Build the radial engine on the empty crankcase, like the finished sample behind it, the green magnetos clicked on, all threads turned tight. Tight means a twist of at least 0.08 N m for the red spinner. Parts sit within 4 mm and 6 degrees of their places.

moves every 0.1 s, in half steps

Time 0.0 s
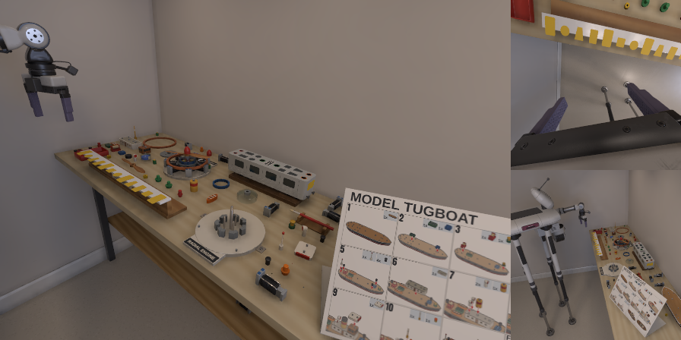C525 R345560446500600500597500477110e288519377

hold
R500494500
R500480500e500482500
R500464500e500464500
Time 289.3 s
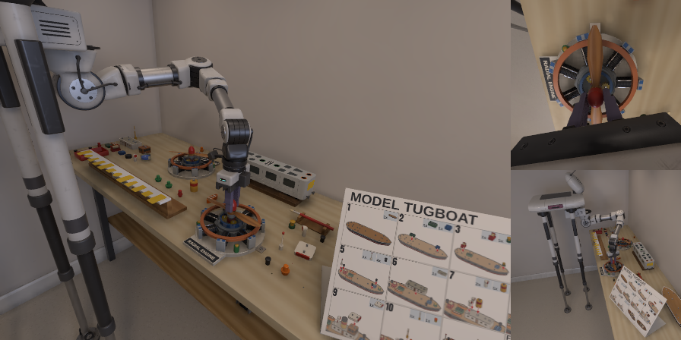C525 R494606404500600500552500585026e454518480

R500500502498620498500
R500500502498620498500
R500500502500620500500
R500500502502620500500
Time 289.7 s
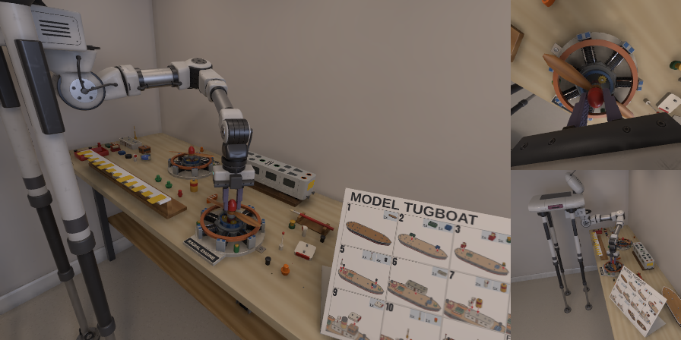C525 R494606404501600499597500525026e453519481

R500500502500620500500
R500500502500620500500
R500500502500620498500
R502500502500620498500
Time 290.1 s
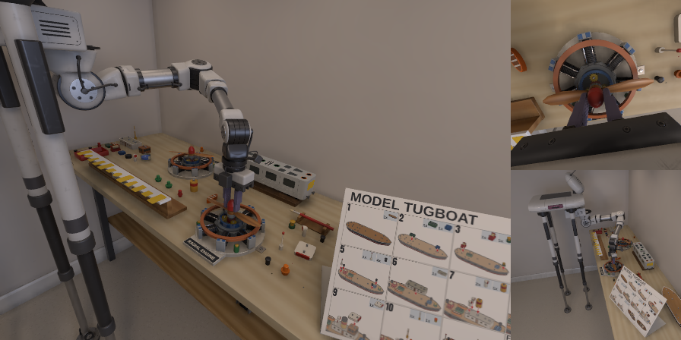C525 R493606404500600499574500433026e453521481

R502500502500620498500
R502500502500620498500
R502500502500620498500
R502500500498620498500
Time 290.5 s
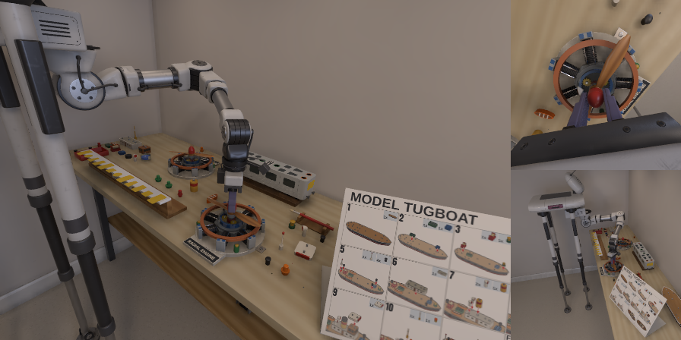C525 R493607404499600500496500400026e454521481

R502500500498620498500
R502500500498622498500
R502500500498614498510
R502500500498572498500
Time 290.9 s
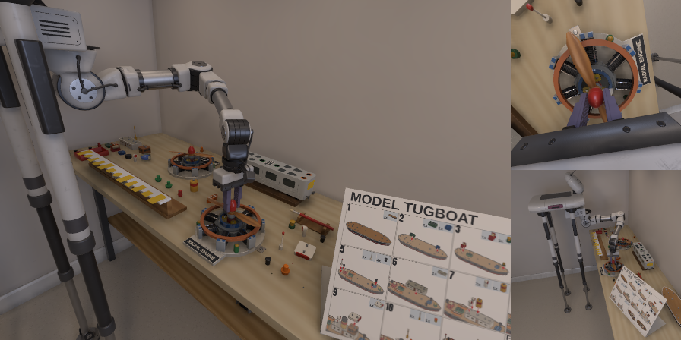C525 R493607404500600500423500436026e453522481

hold
hold
hold
R500500500500500500500
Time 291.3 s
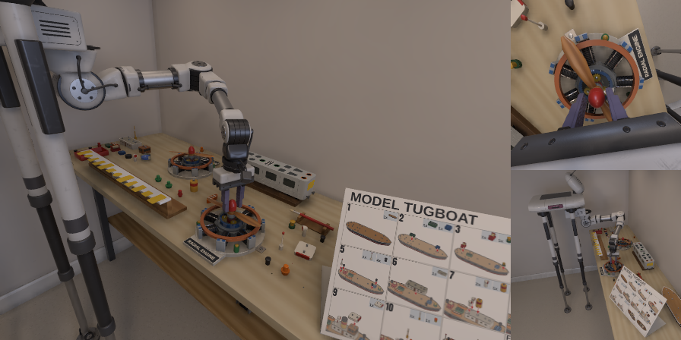C525 R494607404500600500421500439036e453522481

R498500500500492500500
R498500500500450500500
R500500500500406500500
R500500500500386502500
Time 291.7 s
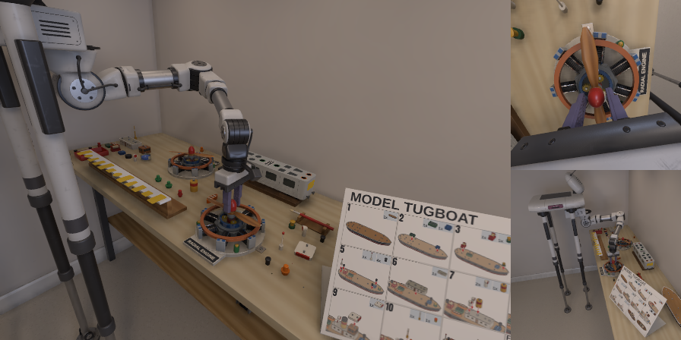C525 R494606404500600500455500411036e453521481

R500500500500382502500
R500500500500380500500
R500500500500380500500
R500500500500380500500
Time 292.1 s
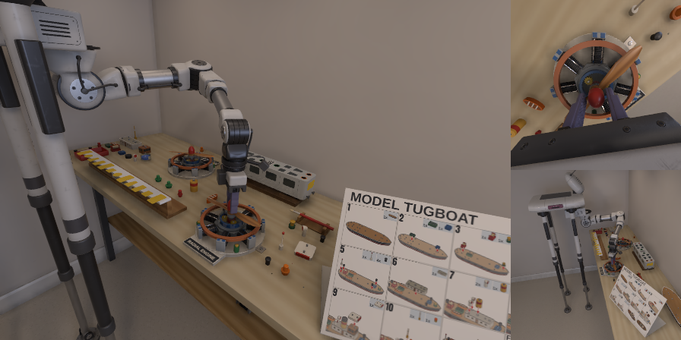C525 R493607404500600500540500408036e453521481

R500500500500380502500
R500500500500380502500
R500500500500380500500
R500500500500380500500
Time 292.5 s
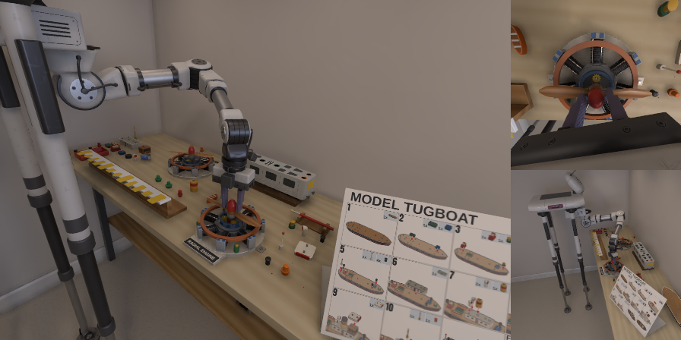C525 R493607404500600500596500473036e453520481

R500500500500380500500
R502500500500378500500
R500500498500380500500
R500500500500380502500
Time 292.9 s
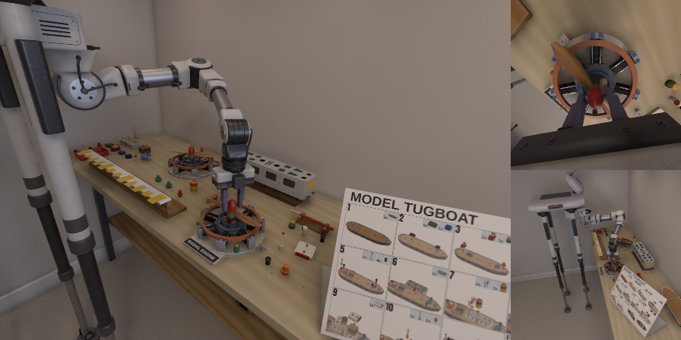C525 R494607404501600500582499557036e453519481

R500500500500380502500
R500500500500380500500
R500500500500380500500
R500500500500380500500
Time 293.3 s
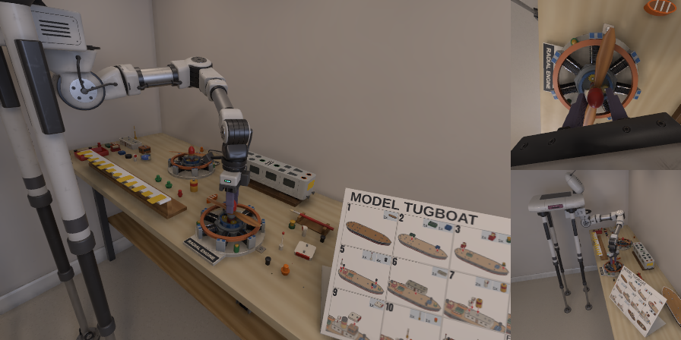C525 R494607404501600500508500600036e453518481

R500500500500380500500
R498500500500380502500
R500500500500380502500
R500500500500380500500
